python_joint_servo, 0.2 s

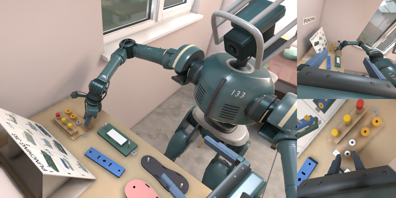R joints 64 77 -76 106 -116 70 60, 461 -432 58, 30 -15 -94, -45 -89 0, 35. L joints 72 31 -25 77 -54 89 -28, 497 123 444, -13 -98 -18, -96 8 27, 110. Torso joints 365. Base. Camera 722 197 782, -56 -51 -66, -73 68 9
right.servo_j([1.116, 1.348, -1.330, 1.856, -2.026, 1.220, 1.053])
right.gripper.move(0.035)
left.servo_j([1.257, 0.543, -0.431, 1.336, -0.949, 1.560, -0.481])
left.gripper.move(0.110)
torso.move(0.365)
base.move(0.000, 0.000, 0.000)

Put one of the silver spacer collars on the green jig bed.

right.servo_j([1.086, 1.336, -1.342, 1.827, -2.038, 1.181, 1.052])
